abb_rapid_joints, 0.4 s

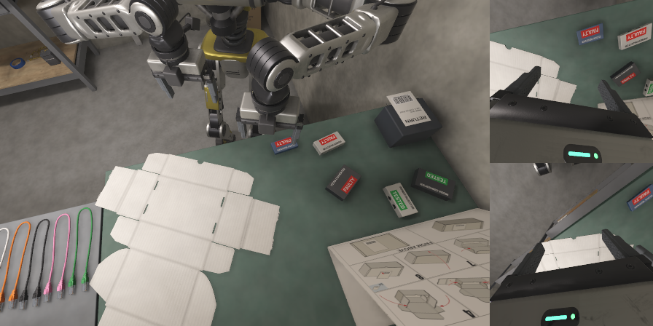R joints 101 11 -79 89 -79 103 -99, 404 15 215, 0 0 -100, 0 100 0, 110. L joints 103 45 -89 91 -81 99 -133, 477 223 184, 0 0 -100, 0 100 0, 110. Torso joints 409. Base. Camera 749 254 641, -38 -15 -91, -19 98 -8
T_ROB_R: MoveAbsJ [101.3,10.7,-78.9,89.2,-78.9,103.1,-99.1], vmax, fine, tool0;
T_ROB_R: g_MoveTo 110.0;
T_ROB_L: MoveAbsJ [102.7,44.8,-89.2,91.2,-80.7,99.5,-132.6], vmax, fine, tool0;
T_ROB_L: g_MoveTo 110.0;
Set_torso [409.3];
Set_base [0.0,0.0,0.0];

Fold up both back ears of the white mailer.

T_ROB_R: MoveAbsJ [101.3,10.7,-78.9,89.5,-78.8,103.1,-98.9], vmax, fine, tool0;
T_ROB_L: MoveAbsJ [102.7,44.9,-89.1,91.5,-80.7,99.5,-132.4], vmax, fine, tool0;
Set_base [99.7,0.0,0.0];
